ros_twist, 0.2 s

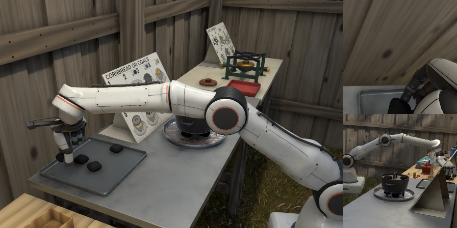R 861 -162 45, 1 1 -100, 54 -84 0, 24, tips 24 36 154, 24 97 156, 9 64 89, -15 60 80, -31 60 73. Base. Camera 428 708 638, 8 -90 -42, -99 -10 2

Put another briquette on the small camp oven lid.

twist: {linear: {x: -0.100, y: -0.071, z: 0.035}, angular: {x: 0.00, y: 0.01, z: 0.26}}
gripper: {position: 0.008}
thumb: {thumb_x: 0.000, thumb_y: 0.000, thumb_z: 0.000}
index: {index_x: 0.000, index_y: 0.000, index_z: 0.000}
middle: {middle_x: 0.000, middle_y: 0.000, middle_z: 0.000}
ring: {ring_x: 0.000, ring_y: 0.000, ring_z: 0.000}
little: {little_x: 0.000, little_y: 0.000, little_z: 0.000}
cmd_vel: {linear: {x: 0.000, y: 0.000}, angular: {z: 0.00}}
